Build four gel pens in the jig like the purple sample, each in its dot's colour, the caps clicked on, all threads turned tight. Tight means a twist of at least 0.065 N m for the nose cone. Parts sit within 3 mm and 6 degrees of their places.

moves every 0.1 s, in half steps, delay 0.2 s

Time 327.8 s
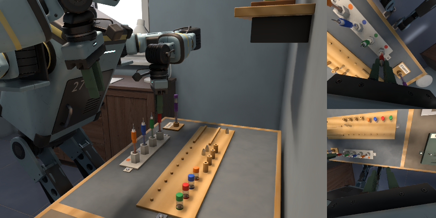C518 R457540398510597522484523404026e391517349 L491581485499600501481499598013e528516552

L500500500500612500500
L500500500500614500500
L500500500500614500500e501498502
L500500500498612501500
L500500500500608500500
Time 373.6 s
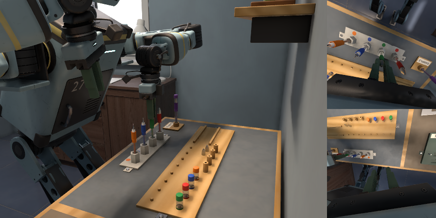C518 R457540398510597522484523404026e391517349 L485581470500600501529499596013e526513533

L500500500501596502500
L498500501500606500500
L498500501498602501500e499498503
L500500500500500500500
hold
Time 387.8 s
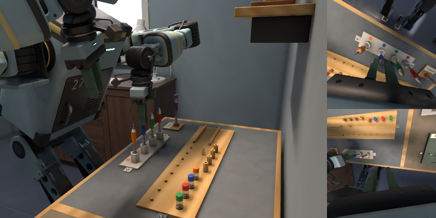C518 R457540398510597522484523404026e390516349 L479581455500600501507499600021e521510517

L500502500500388500500
L498504501500388500500e497494495
L500498500500386500500
L500498500500388500500
L500498500500388500500e496488498
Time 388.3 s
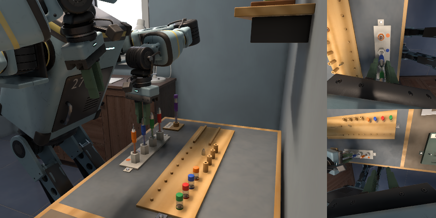C518 R457540398509597522484523404026e390516349 L478581455500600501415500553021e521508517

Re502504499 L500500500500386500500
L500500500500388500500e498488497
L498502501500386500500
L499496498499386498500
L500500500500388500500
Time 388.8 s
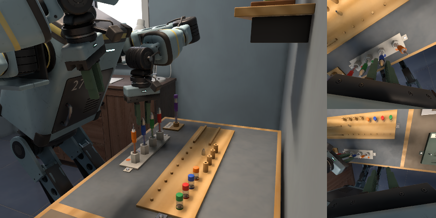C518 R457540398509597522484523404026e391517349 L478581455500600501413501451021e520506516

L502500499500388500500e495486496
L502500499500386500500
L500500500500392500500
L498502501500412500500e496490498
L500500500500436500500
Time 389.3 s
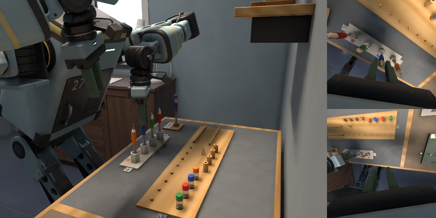C518 R457539398510597522484523404026e391516349 L479580455501600501492501400021e519502515

L498500501500466500500
L500498500
hold
hold
L500500500500524500479
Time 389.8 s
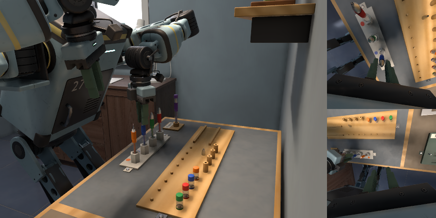C518 R457540398510597522484523404026e391517349 L478581455501600501551501414021e519501515

L500500500500552500500
L500500500500580500500
L500500500500602500500e504508502
L500502500500610500500
L500502500501612502500
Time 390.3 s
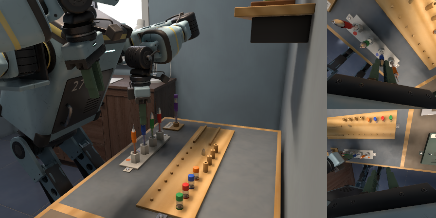C518 R457540398509597522484523404026e391517349 L478581455501600501506501400013e519503515

L500502500501612502500e505512504
L500500500500608500500
L500500500500580500500
L500500500500552500500e500500500
L500500500500540500500
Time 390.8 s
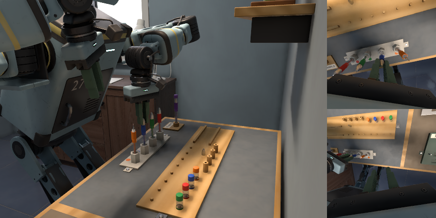C518 R457540398510597522484523404026e391516349 L478581455501600501418501443013e520506516

L500500500500538500500
L500500500500536500500
L500500500500542500500
L500500500500570500500e501500502
L500500500500596500500
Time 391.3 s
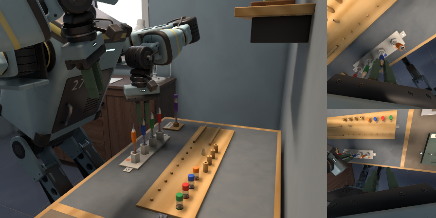C518 R457540398509597522484523404026e391516349 L478581455501600501402501478013e520507516

L500500500500610500500
L500500500501606502500e500506500
Re500500500 L500500500500582500500
L500502500500554500500
L500502500500540500500
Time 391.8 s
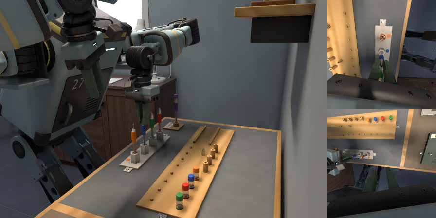C518 R457539398510597522484523404026e390516349 L478580455500600501422500563013e521508517

L500500500500536500500
L500500500500536500500
L500500500500542500500
L500500500500570500500e499498498
L500500500500598500500
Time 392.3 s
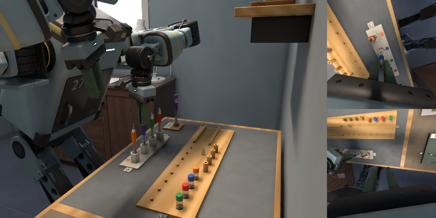C518 R457540398510597522484523404026e391516349 L478581455500600501452500588013e521510517

L500500500502610499500
L500500500500606500500e499502498
L500500500500582500500
L500500500500552500500
L500500500500540500500
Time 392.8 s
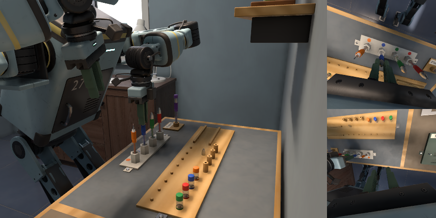C518 R457540398510597522484523404026e391516349 L478581455500600501539499592013e521510517

L500500500500538500500
L500500500500536500500
L500500500500542500500
L500500500500568500500e500498500
L500500500500596500500
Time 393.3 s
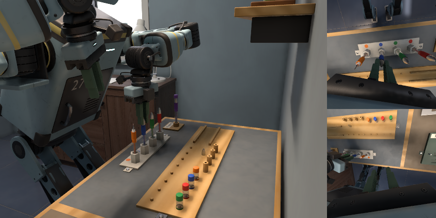C518 R457540398509597522484523404026e391516349 L478581455500600501572499570013e521511517

L500500500500610500500
L500500500500608500500e500502500
L500500500500588500500
L500500500500560500510
L501500502500510500508
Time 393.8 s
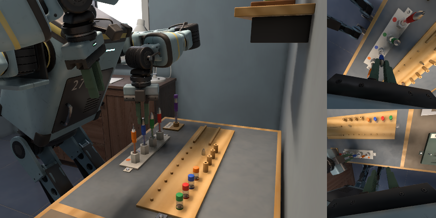C518 R457540398510597522484523404026e391516349 L478581455500600501599500487013e521512517

L501500502500462500500
L500500500500424500500e499496498
L499500498500398500500
L500500500500390500500e500494500
L500500500500388500500
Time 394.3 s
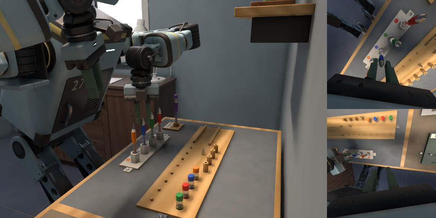C518 R457540398509597522484523404026e391516349 L478581455500600501599500511021e522512517

L500500500500388500500e497490499
L500500500500386500500
L500502500500386500500
L498504501500388500500e497494495
L500498500500388500500
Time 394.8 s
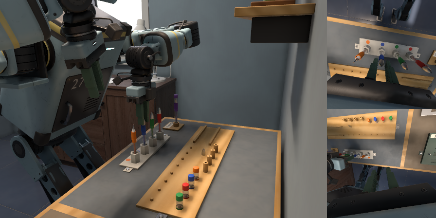C518 R457540398509597522484523404026e390515349 L478581455500600501537499593021e521510517

L500498500500388500500
L500500500500386500500e500496500
L500500500500386500500
L500500500500388500500e496488498
Re500498500 L500498500500392500500
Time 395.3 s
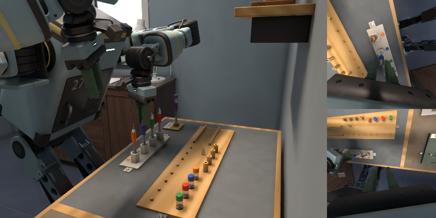C518 R457540398509597522484523404026e391516349 L478581455500600501436500577021e521509517

L500500500500418500500
L500502500501448502500e500496500
L502496499500460500500
L500500500500464500500
L498502501500464500500
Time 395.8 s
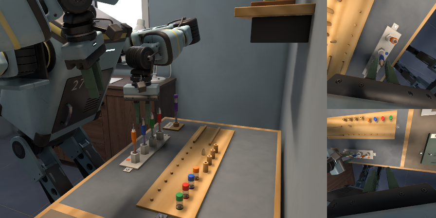C518 R457540398510597522484523404026e391516349 L479581455500600501401500510021e521508516

L500500500500458500500
L500500500500432500500
L500500500500404500500e495488496
L500500500500390500500
L500500500500386500500
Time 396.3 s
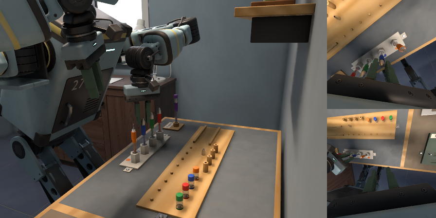C518 R457540398509597522484523404026e391516349 L478581455500600501409501459021e521507516

L500502500500388500500e498492497
L500500500500388500500
L498498501500388500500
L500498500500390500500e497486499
L500502500500410500500
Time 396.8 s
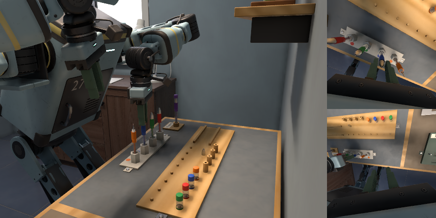C518 R457540398510597522484523404026e391516349 L478581455500600501492501400021e520504516

L501500497500436500500
L499500498500466500500
hold
hold
hold
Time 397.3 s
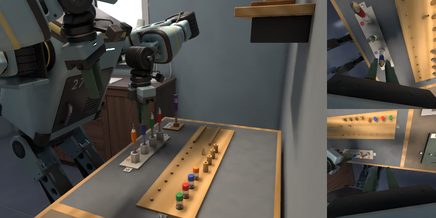C518 R457540398509597522484523404026e390516349 L478581455500600501551501414021e519502515

L500500500500524500479
L501500502500552500500e500502500
L501500502500580500500
L500500500500602500500
L500500500500610500500e503508501
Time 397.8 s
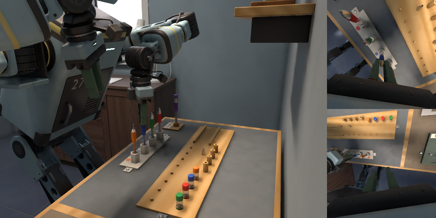C518 R457540398510597522484523404026e390516349 L478581455500600501526501403013e519503515

L500500500500612500500
L500500500500612500500
L500500500500612500500e503506501
Re500502500 L500500500500614500500
L500500500500614500500
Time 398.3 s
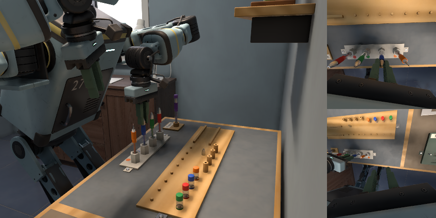C518 R457540398510597522484523404026e391516349 L478581455500600501429501429012e520506516

L500502500500614500500
L500504500502612499500
L500500500502612499500e503508501
Re497500499 L500500500501608502500
L500500500500582500500
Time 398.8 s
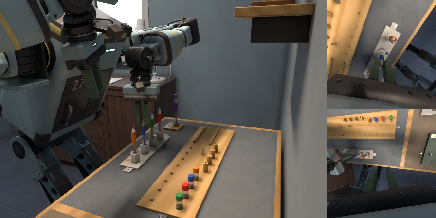C518 R457540398509597522484523404026e391516349 L478581455501600501404500529012e521508516

L500500500500554500500
L500502500500540500500
L500500500500536500500
L500500500500536500500
L500500500500542500500
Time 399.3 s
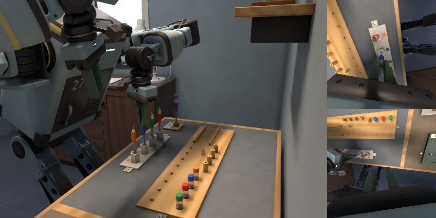C518 R457540398509597522484523404026e391516349 L478581455500600501440500580012e521509516

L500500500500570500500e500500500
L500500500500598500500
L500500500500610500500
L500500500500606500500e500502500
L500500500500580500500
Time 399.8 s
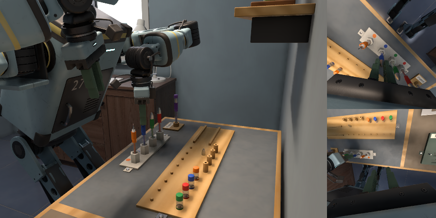C518 R457540398510597522484523404026e391516349 L478581455500600501502499600012e521510517

L500500500500554500500
L500500500500540500500
L500500500500536500500
L500500500500536500500
L500500500500542500500
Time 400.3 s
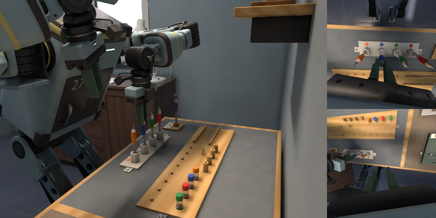C518 R457540398509597522484523404026e391516349 L478581455500600501560499580012e521511517

L500500500500568500500e499498498
L500500500500598500500
L500500500500612500500
L500500500500606500500e500502500
L500500500500574500500
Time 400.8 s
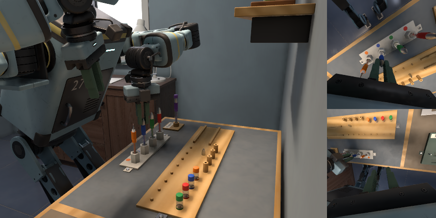C518 R457540398510597522484523404026e391516349 L478581455500600501597499526012e521512517

L500500500500538500500
L500500500500520500500
L501500502500518500500
L501500502500518500500
L500500500500512500510
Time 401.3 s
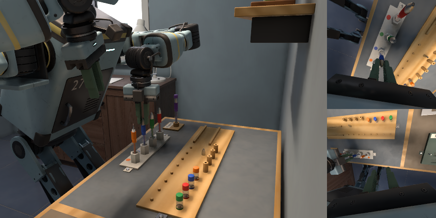C518 R457540398509597522484523404026e391516349 L478581455500600501597500475012e522512517

L500500500502486499508
L500500500502456499500
L500500500500422500500e499494498
L500500500500398500500
L500500500500390500500e500494500
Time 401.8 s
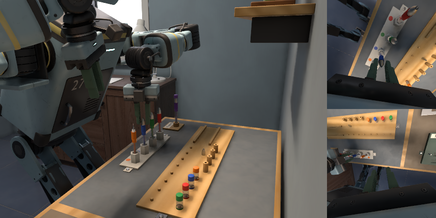C518 R457540398510597522484523404026e391516349 L478581455500600501600500491020e522513517

Re498492501 L500500500499386498500
L500500500500388500500
L499500498500388500500
L500502500500388500500
L500500500499388498500e500494500
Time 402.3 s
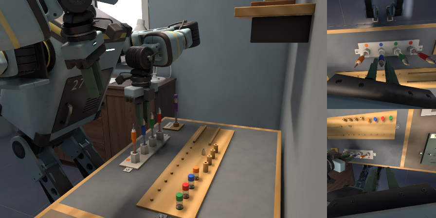C518 R457540398510597522484523404026e390516349 L478581455500600501556499583020e521511517

L500500500500388500500
L500498500500388500500e497488499
L500498500500386500500
L500502500500386500500
L500504500500388500500e498494497
